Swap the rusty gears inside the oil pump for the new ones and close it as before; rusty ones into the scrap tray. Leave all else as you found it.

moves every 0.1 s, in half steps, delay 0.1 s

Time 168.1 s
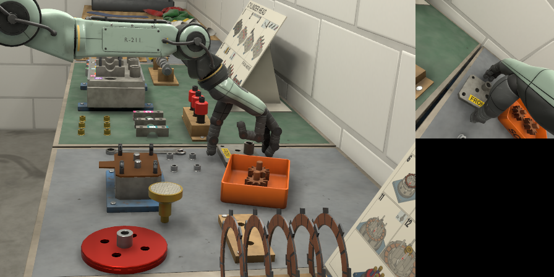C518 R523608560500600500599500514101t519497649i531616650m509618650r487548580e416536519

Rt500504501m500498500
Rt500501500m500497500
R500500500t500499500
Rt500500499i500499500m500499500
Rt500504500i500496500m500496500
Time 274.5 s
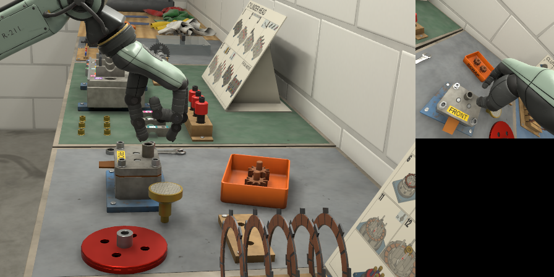C518 R482581504500600500599500515031t519523651i521593653m506553606r487548579e373555496

Rt500470495i505524496m502560532
Rt500485497i506513497m502544510
Rm502521501
Rt500498500
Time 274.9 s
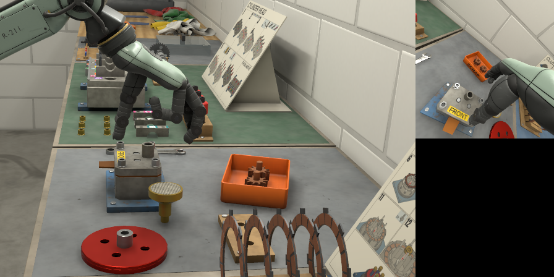C518 R482581504500600500599500515115t519488648i529625649m508620650r487548579e373555496

Ri501500500
R502500497t500506501i500498500m500499499
R507494478t500510501i500495501m500495499
R511488453t500512501i500492501m500492500
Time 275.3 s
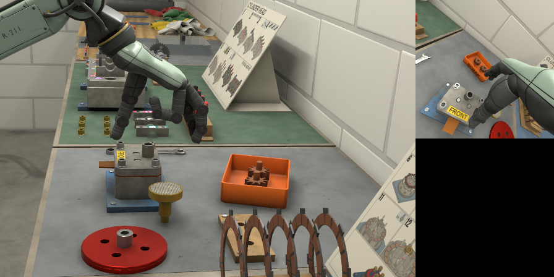C518 R482581503500600500599500515115t519489648i530624649m508624650r487548579e374555496

R516484429t500509500i500490500m500490500
R518486416t500506500i500489500m500489500
R519500419t500504499i500490500m500489500
R516518432t500503498i500495500m500495500
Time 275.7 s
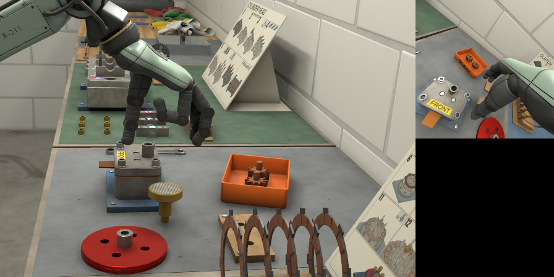C518 R486578487500600500599500515090t519502650i530611650m508611650r487548579e379554492

R509532462500500500500i500495500m500495500
R504538488t500504500i500496500m500496500
R500538500t500501500i501500500m500499500
R499534502t500506500i500498500m500498500r500500499
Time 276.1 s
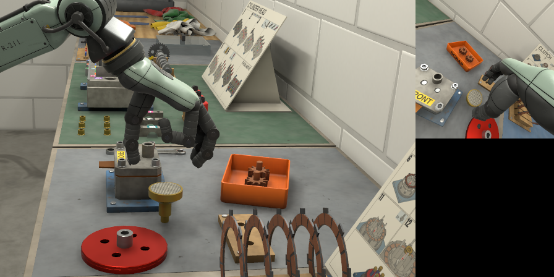C518 R487585480500600501599500515080t519506649i530605650m508605650r487548579e379554491

R500520500t500501500i500499500r500500501
Rt500501500i500499500m500499500
R500500500t500505500i500497500m500497500r500500499
Rt500501500i500499500m500499500r500500499
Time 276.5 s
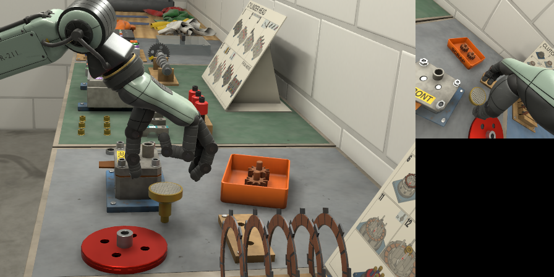C518 R488589480500600500599500515077t519508649i531604650m508604650r487548580e378554491

Rr499500500
Rm500501500r500500501
hold
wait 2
R500520500
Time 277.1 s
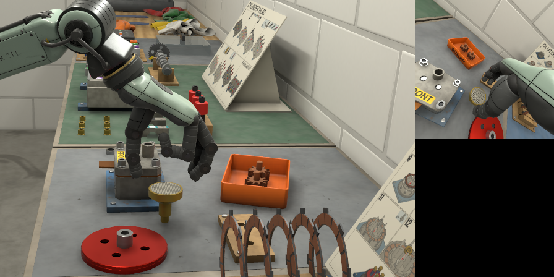C518 R487589480500600500599500515075t519509649i531603650m508603650r487548580e378554491

R501540498
R500540500
R500526500
R500514500
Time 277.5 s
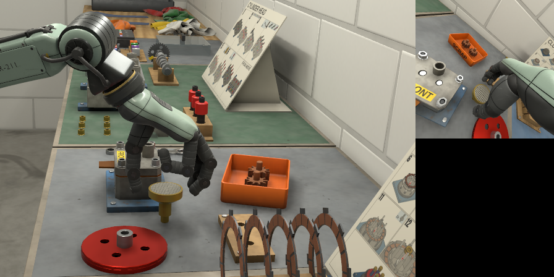C518 R488596480500600500599500515075t519509649i531603650m508603650r487548580e377554492

hold
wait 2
Rt500504500i500497500m500497500
Rt500505500i500495500m500495500
Rt500505500m500495500
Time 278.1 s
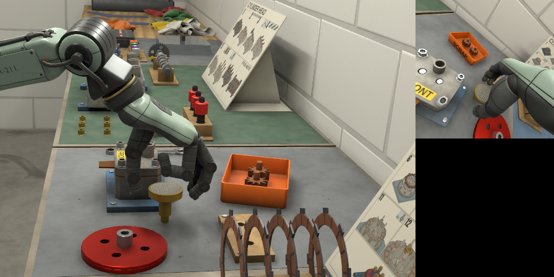C518 R488597480500600500599500515070t519512649i531600650m508601650r487548580e376554492

Rt500505500i500495500m500495500
Rt500504500i500495500m500495500
Rt500504500i500495500m500495500
Rt500504500i500495500m500495500
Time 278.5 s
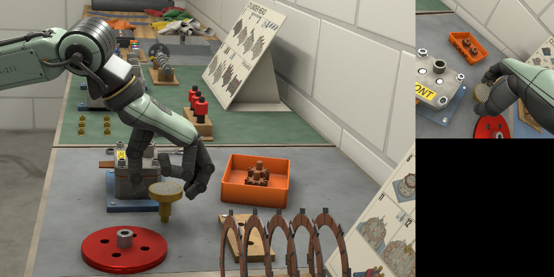C518 R488597480500600500599500515060t520516649i531595650m508595650r487548580e376554492

Rt500504500i500495500m500495500
Rt500504500i500495500m500495500
Rt500504500i500495500m500495500
Rt500507499m500497499
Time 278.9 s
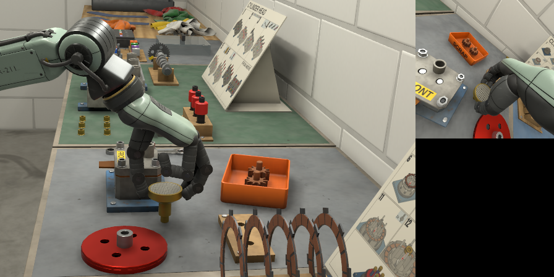C518 R488597480500600500599500515052t520519649i531590650m508590650r487548580e376554492

Rt502525495i499489498m500490497r500500497
Rt504541488i498482495m499483494r500500496
Rt504544486i498478494m499479493
R500488500t504545485i498476493m499477492r500500497
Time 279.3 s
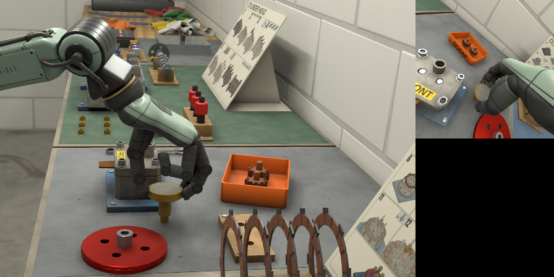C518 R488597480500600500599500515047t520523648i531589650m508589650r487549576e376554492

R500468500r500500497
R500442500i497476494r500500497
R500416500t505545485r500500497
R495408514r500501497
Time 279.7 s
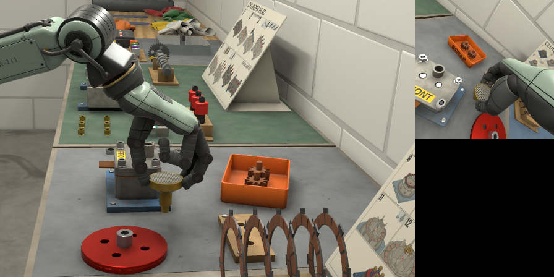C518 R488588480500600500599500515047t519523648i531588650m508589650r487549573e379554491

R487416538
R480434563r500501497
R473454585
R469470594
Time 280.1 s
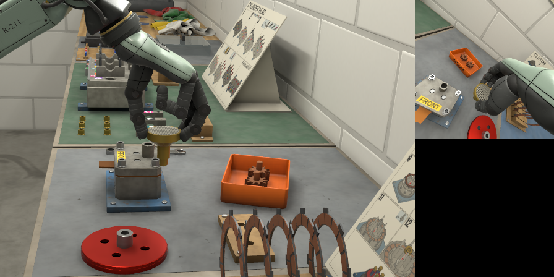C518 R484571490500600500599500515047t519523648i531588650m508589650r487550570e379554494

R468478596r500502498
R472498577
R483522545
R493530520
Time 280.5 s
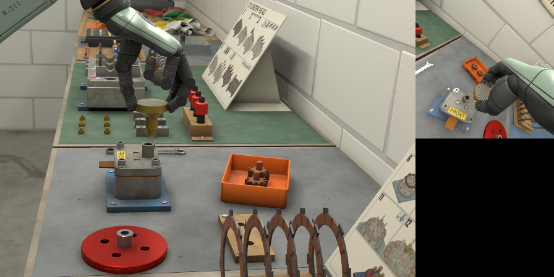C518 R478570509500600500599500515047t519523648i531588650m508589650r487552567e374555497

R498518506
hold
hold
hold
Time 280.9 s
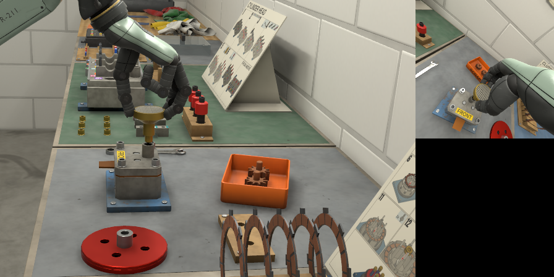C518 R478572510500600500599500515047t519523648i531588650m508589650r487552567e373555497

hold
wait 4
R500508500
R500518500502500501500
R500522500
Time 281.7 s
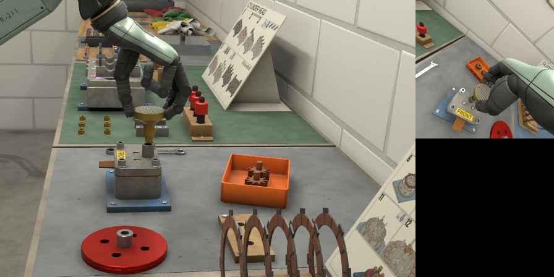C518 R478573510500600500599500515047t519523648i531588650m508589650r487552567e372555497

R501520498
R500512500t506545485
R500504500
hold
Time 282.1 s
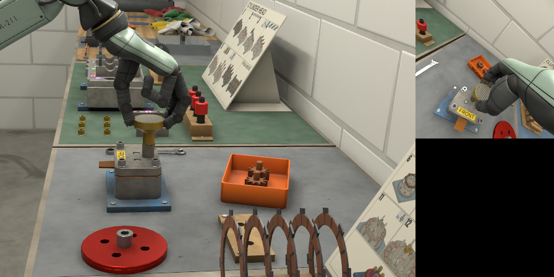C518 R478576510499600501599500515047t519522648i531588650m508589649r487552567e371555497

hold
R500512500
R500522500
R500530500
R500536500499500502500
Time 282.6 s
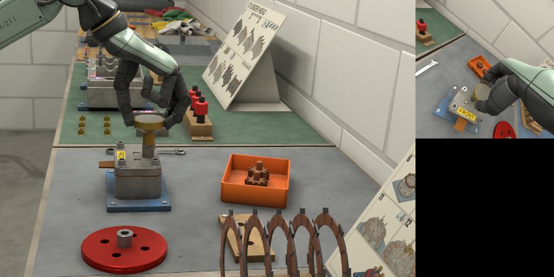C518 R478577510500600501599500515047t519522648i531588650m508589649r487552567e371555497

R500536500
hold
hold
R501524498
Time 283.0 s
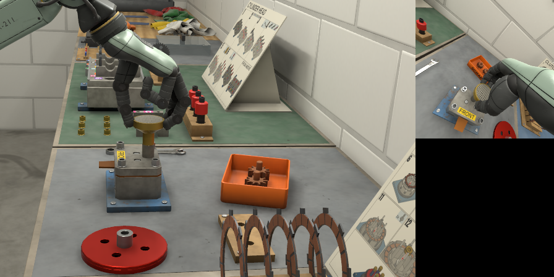C518 R478577510500600501599500515047t519522648i531587650m508588649r487552567e371555497

R500512500
R500502500
R500494500
hold
